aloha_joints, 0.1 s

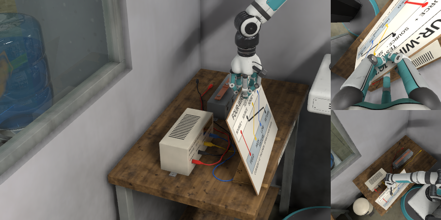R joints -34 4 129 -1 48 40, 374 213 272, -1 -2 -100, 100 -9 -1, 13, tips 0 -6 145, 11 -5 148, 9 15 147, -9 17 148, -11 -1 147. Torso joints 756. Base. Camera -12 1611 1069, 38 -77 -51, -91 -42 -5
[-0.598, 0.067, 2.259, -0.010, 0.835, 0.697, 0.08, 0.000, -0.006, 0.145, 0.011, -0.005, 0.148, 0.009, 0.015, 0.147, -0.009, 0.017, 0.148, -0.011, -0.001, 0.147, 0.756, 0.000, 0.000, 0.000]

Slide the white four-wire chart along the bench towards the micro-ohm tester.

[-0.651, 0.098, 2.223, 0.004, 0.825, 0.776, 0.00, 0.000, -0.003, 0.144, 0.009, 0.002, 0.146, 0.007, 0.009, 0.144, -0.007, 0.010, 0.144, -0.006, 0.000, 0.144, 0.756, 0.000, 0.000, 0.000]
